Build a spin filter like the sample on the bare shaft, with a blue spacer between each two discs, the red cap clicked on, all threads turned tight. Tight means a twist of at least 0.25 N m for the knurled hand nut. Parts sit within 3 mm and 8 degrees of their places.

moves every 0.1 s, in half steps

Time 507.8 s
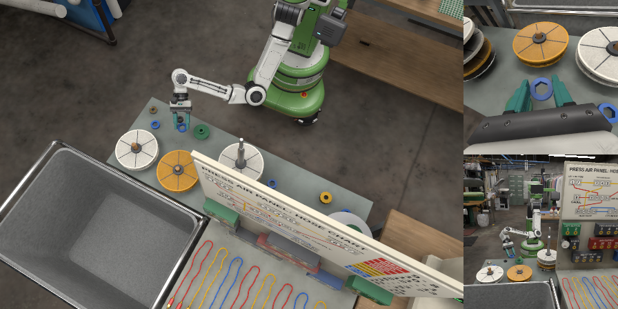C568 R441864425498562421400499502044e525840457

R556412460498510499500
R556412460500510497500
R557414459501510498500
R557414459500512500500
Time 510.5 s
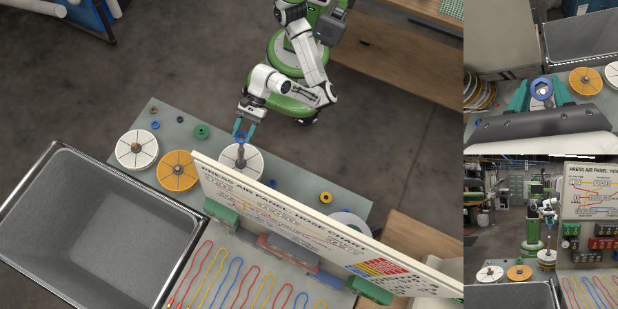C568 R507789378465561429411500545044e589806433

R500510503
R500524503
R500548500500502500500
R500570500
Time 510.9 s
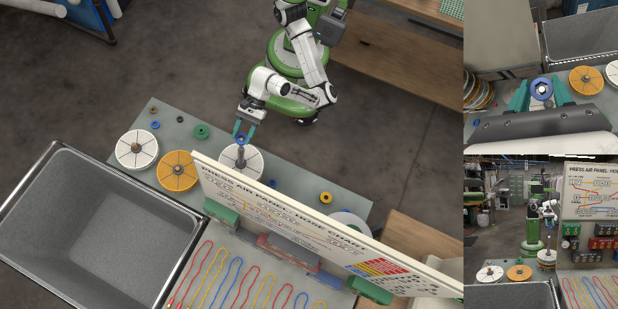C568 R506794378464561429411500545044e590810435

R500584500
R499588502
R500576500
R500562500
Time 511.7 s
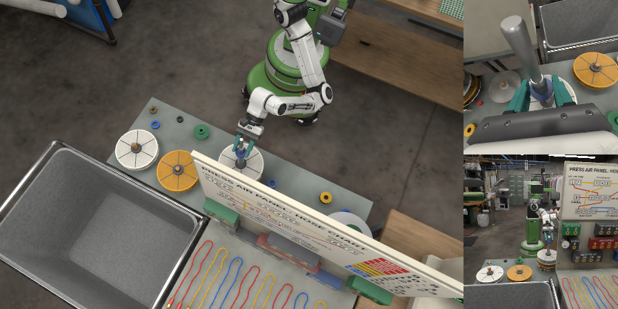C568 R506827378464561429411500546044e593833450

R500602500e518530541
R500600500e523516532
R500586500e517516527
R500568500
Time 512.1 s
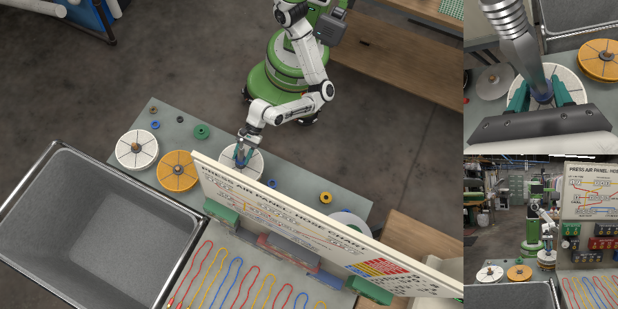C568 R506847378464561429411500545044e597838458

R500544500e504510514
R500522500e507496501
hold
hold
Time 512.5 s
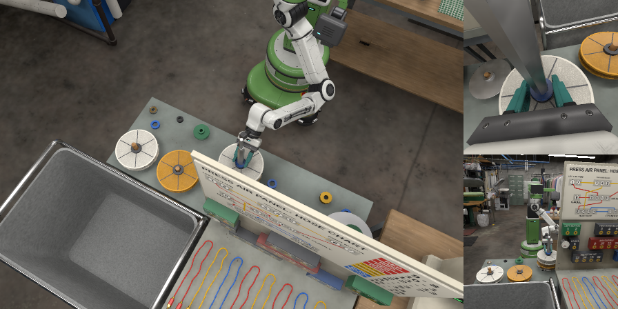C568 R506853378464561429411500545044e598838459

hold
R500500500501500498513
hold
hold
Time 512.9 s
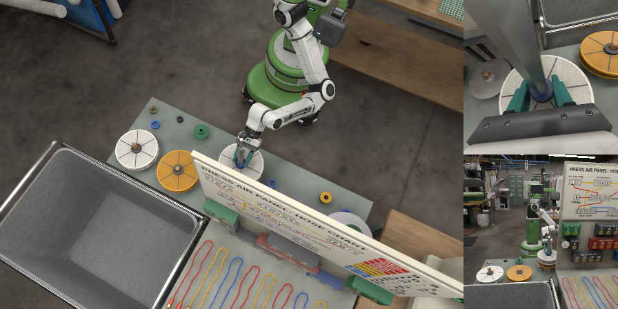C568 R506853378464562430411500545044e598838459

hold
hold
hold
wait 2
R504494508
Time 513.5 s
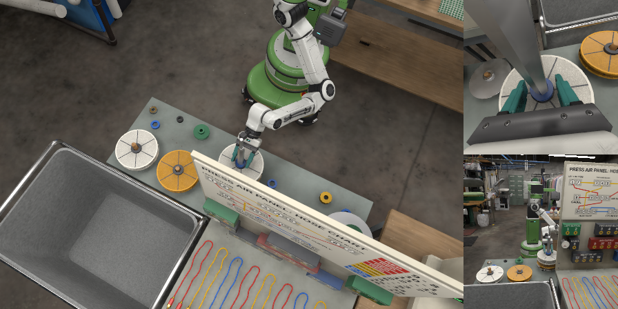C568 R506854378464562430411501545057e598838459

R508486519
R511474537
R507470555
R487472567
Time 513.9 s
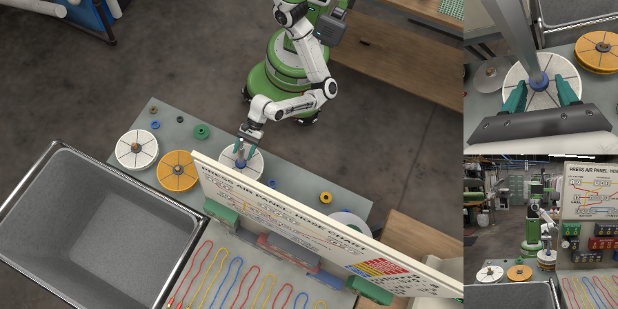C568 R508848387464561430411501545057e601838461

R460482568500500500510
R430494551e447518483
R406502527
R394510504502498501500
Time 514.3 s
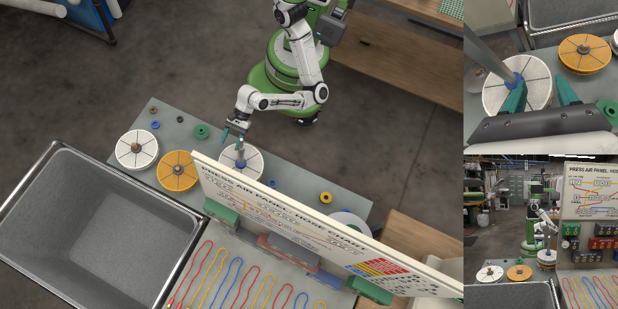C568 R492847395464562430411500545061e591841458

R391512489
R391512479
R391512473
R393516470
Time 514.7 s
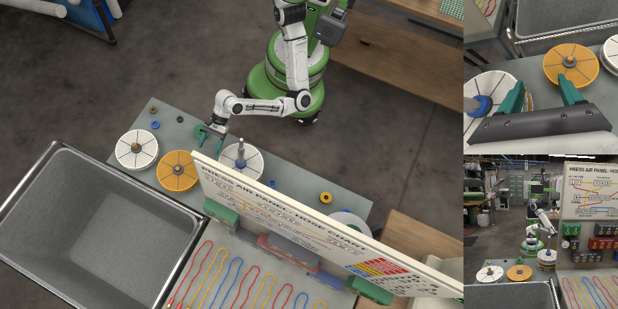C568 R469851391465562430410500545067e572838447

R394518468
R397522465497498500500
R398526464
R405534464
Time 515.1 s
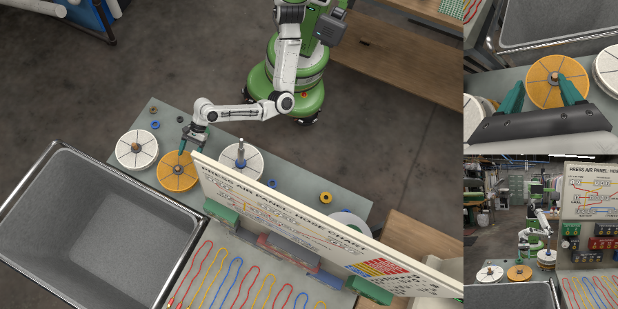C568 R447856384466562429410500543067e551832441

R420538466
R442534473
R465524482
R486512489
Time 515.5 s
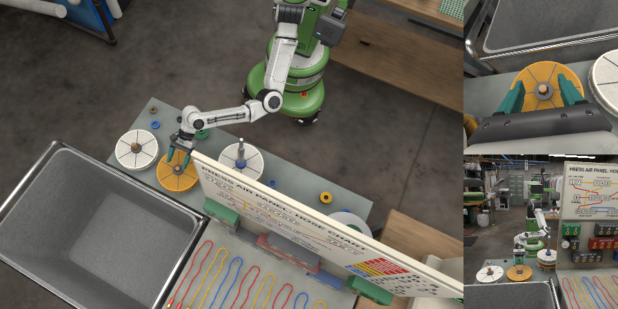C568 R436863379466561429410500543067e538829441

hold
R500498500
hold
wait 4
R500506497
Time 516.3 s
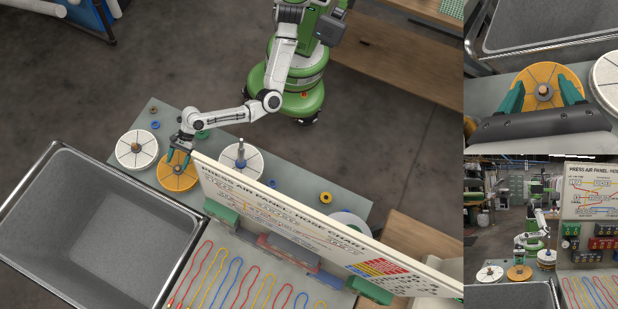C568 R436863379466561429410500544067e538829441

R498516496
R497530495
R496540492
R498540493
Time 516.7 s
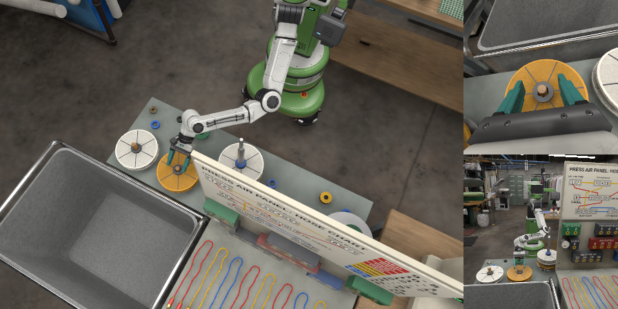C568 R436868378466561429410500544067e537830442

R498536496500500500460
R500526500500500500460
R500516500500500500460
R500506500
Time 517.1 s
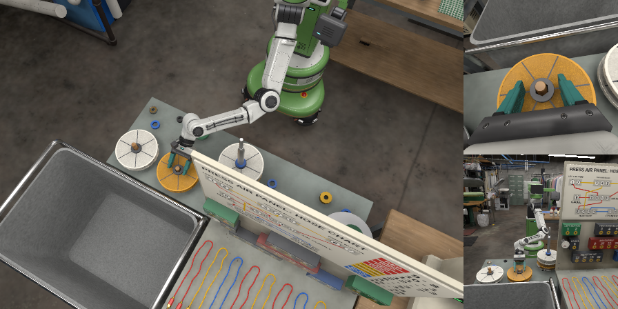C568 R436874377466561429410500544067e536831443

hold
R500498500500500500460
R500498500500500500460
R500500500500500500490
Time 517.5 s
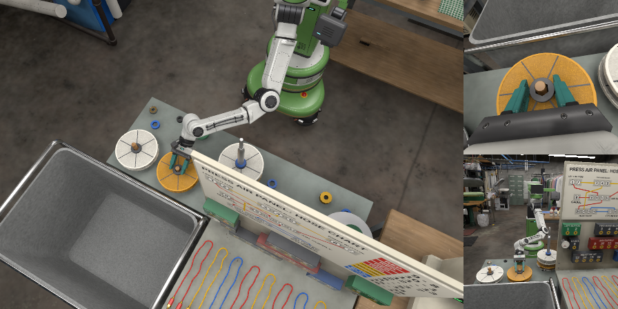C568 R435875377466561429410500544049e536831444

R500500500500500500490
R500500500500500500490
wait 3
R500488500
R500474500
R500450500
R502432501
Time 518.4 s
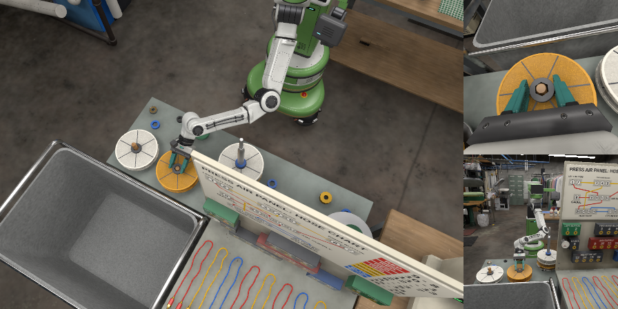C568 R435870377466561429410500544049e536830442

R509414502
R516404500
R527396499
R534392499
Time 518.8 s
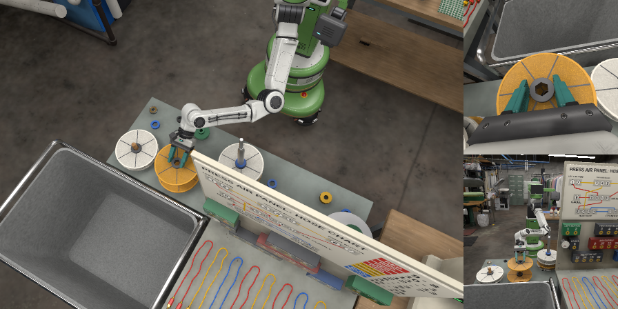C568 R439850377466561429410500544049e540824437

R541392500e530472478
R546394501
R548394501
R550394499
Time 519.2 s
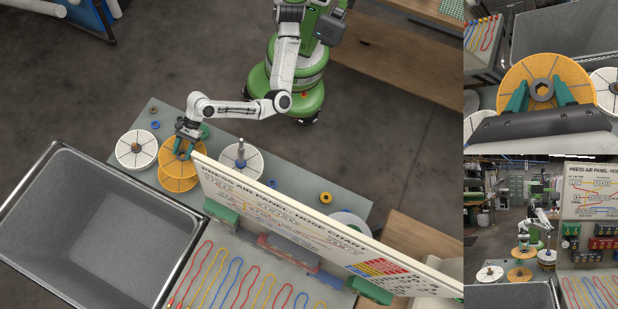C568 R448828377465561429410500544049e547817433

R552396499
R554396500
R557396500
R557398500
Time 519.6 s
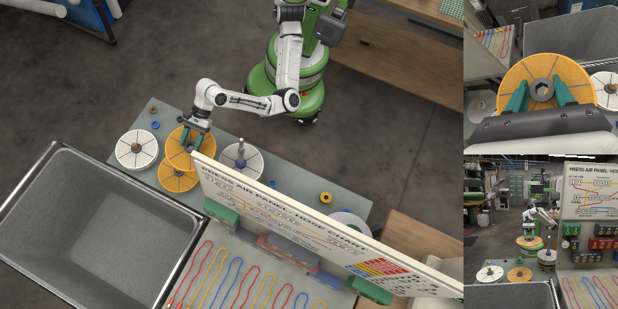C568 R459807377466561429410500544049e553808428

R561402501
R568406501
R580418500
R588434499
